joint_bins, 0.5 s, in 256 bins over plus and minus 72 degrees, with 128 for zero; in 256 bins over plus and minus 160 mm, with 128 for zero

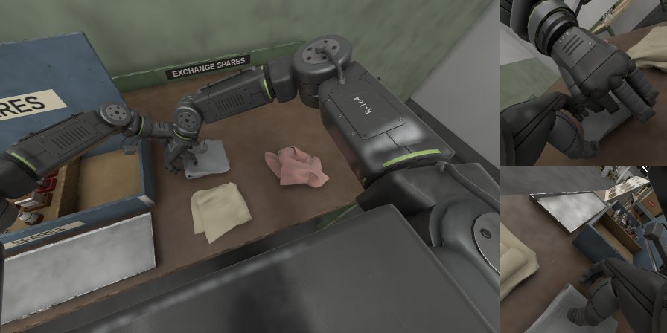R joints 91 14 -113 86 106 -42 -26, 476 59 39, -1 -16 -99, 0 99 -16, 42, tips 13 12 104, 20 66 105, 5 66 105, -8 34 55, -18 33 50. L joints 76 32 -94 72 126 -51 -69, 557 60 39, 0 -15 -99, 0 99 -15, 41, tips 12 -12 104, 20 -66 106, 5 -66 105, -8 -34 55, -18 -33 49. Torso joints 685. Base. Head -20 58. Camera 120 -23 540, 49 -18 -85, -34 -94 0

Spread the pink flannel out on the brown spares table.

128 129 129 129 128 129 128 128 128 128 128 128 128 128 128 128 128 128 128 128 128 128 128 129 128 128 129 127 128 130 128 128 128 128 128 128 128 128 128 128 128 128 128 128 128 129 128 128 128 128 128 128
